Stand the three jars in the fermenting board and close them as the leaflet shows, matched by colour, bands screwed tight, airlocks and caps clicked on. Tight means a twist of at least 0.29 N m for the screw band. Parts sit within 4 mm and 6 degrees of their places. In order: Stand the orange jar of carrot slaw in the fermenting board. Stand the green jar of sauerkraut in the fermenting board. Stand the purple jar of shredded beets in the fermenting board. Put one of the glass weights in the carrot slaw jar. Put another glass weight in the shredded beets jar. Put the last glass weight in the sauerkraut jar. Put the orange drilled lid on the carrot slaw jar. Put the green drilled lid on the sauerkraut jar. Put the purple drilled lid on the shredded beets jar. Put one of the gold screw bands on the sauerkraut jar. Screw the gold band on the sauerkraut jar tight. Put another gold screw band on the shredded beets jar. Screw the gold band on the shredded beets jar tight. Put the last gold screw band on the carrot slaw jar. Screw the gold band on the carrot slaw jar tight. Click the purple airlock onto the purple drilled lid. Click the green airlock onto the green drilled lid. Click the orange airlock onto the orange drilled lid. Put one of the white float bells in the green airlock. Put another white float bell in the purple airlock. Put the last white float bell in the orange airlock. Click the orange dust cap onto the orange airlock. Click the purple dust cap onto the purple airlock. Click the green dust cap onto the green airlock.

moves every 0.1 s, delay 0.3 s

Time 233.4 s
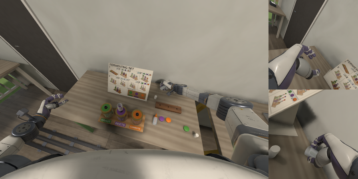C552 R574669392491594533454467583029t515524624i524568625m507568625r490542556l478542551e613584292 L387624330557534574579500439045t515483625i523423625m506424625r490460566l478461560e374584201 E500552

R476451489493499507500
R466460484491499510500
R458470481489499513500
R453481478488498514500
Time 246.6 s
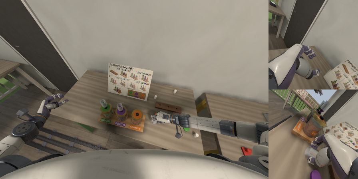C552 R542677312470595508413469539029t515524624i525568626m507569625r490541557l479541552e629585268 L387624330557534575579500439045t515483625i523423625m506424625r490460566l478461560e374584201 E500552

R486474505480507506500t503528491i498484496m499486495
R485474504481507506500t503531489i498483495m499485494
R486475505481507507500t504533488i498482494m499484494
R485475504481506508500
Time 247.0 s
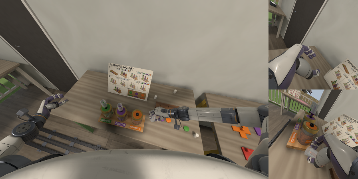C552 R537666313463592486420476555030t515524624i524568626m507568625r490543556l478542551e627573279 L387624330557534575579500439045t515483625i523423625m506424625r490460566l478461560e374584201 E500552

R486476505481506508500
R485475505482506509500t504532489
R485475505482506510500
R485476504482505510500
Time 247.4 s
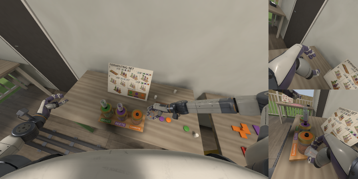C552 R531657314453583469426483566029t515524624i524568626m506568625r490543556l478542551e624566287 L387624330557534575579500439045t515483625i523423625m506424625r490460566l478461560e374584201 E500552

R486476504483505511500
R486476504483505512500t503531489i498484495m499486494
R486476504484505513500
R485476503484505514500
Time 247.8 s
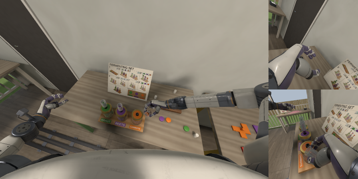C552 R525646315440566455434491574029t515524624i524568626m506568625r490543556l478542551e622563291 L387624330557534574579500439045t515483625i523423625m506424625r490460566l478461560e374584201 E500552

R485477503485505514500
R485479503485505515500
R484482503486505515500
R484490502487505516500
